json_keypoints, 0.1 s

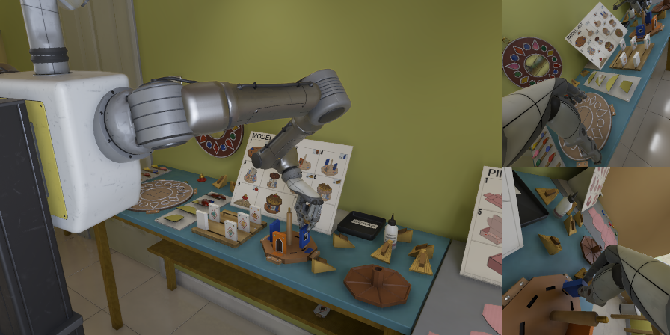R 564 -322 92, -31 2 -95, -10 -100 1, 0, tips 17 40 133, 18 60 135, 7 49 68, -11 47 60. L 498 403 222, 0 0 -100, -82 57 0, 104, tips 9 10 133, 25 -112 135, 6 -113 135, -11 -113 131. Base. Camera -396 -704 650, 81 48 -33, 50 -86 -3
{"right": {"points": [601.2, -324.3, 206.4, 565.4, -311.6, 92.1, 563.5, -331.5, 92.2], "thumb": [16.9, 39.9, 133.5], "index": [17.9, 60.1, 135.1], "middle": [7.1, 49.0, 67.6], "ring": [-10.9, 46.9, 60.1]}, "left": {"points": [498.1, 403.2, 341.7, 447.1, 438.7, 221.9, 548.3, 367.6, 221.6], "thumb": [8.8, 10.0, 133.1], "index": [24.9, -112.4, 134.9], "middle": [6.5, -112.6, 135.3], "ring": [-11.4, -113.2, 131.3]}, "base": [0.0, 0.0, 0.000]}

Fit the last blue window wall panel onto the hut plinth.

{"right": {"points": [601.7, -324.3, 202.7, 565.9, -311.6, 88.4, 563.9, -331.5, 88.6], "thumb": [21.8, 74.9, 115.5], "index": [24.9, 24.4, 114.4], "middle": [7.0, 48.6, 68.1], "ring": [-10.9, 47.0, 60.1]}, "left": {"thumb": [8.8, 9.9, 133.1]}}
